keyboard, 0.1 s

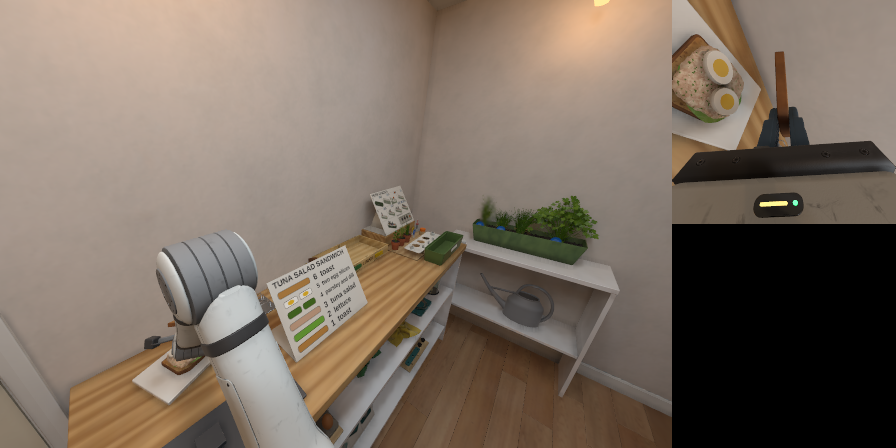R -457 545 567, -51 43 74, -18 -90 40, 12. Base. Camera 1597, 0 35 94, 100 0 0

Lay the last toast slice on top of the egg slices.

> a5 f7 s14 i4 e3 j1 x2
